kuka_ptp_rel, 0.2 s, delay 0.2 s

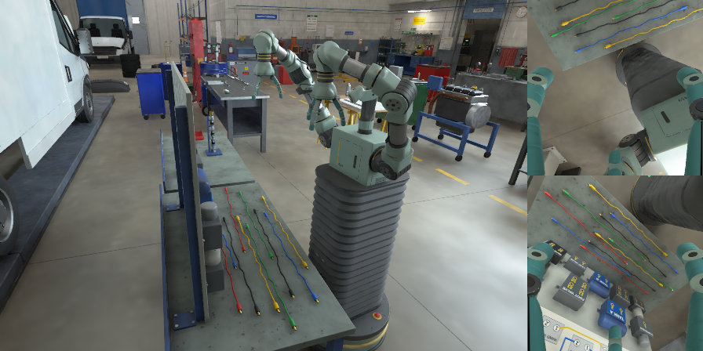R joints 160 23 -140 56 -107 163 35, 409 -284 691, 0 0 -100, 0 100 0, 142, tips 0 -82 147, 71 41 147, -71 41 147. L joints 155 19 -111 75 -88 141 -91, 366 116 655, 0 0 -100, 0 -100 0, 142, tips 0 82 147, 71 -41 147, -71 -41 147. Torso joints 376. Base. Camera 1099 1078 973, -41 -81 -42, -89 45 1

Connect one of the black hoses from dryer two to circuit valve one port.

R: PTP_REL {A1 0.08, A2 0.05, A3 0.02, A4 0.09, A5 -0.01, A6 0.00, A7 0.05}
L: PTP_REL {A1 0.05, A2 0.02, A3 0.04, A4 0.06, A5 0.03, A6 0.00, A7 0.07}
SET_base({forward 26.6, left 43.3, turn_left -2.69})
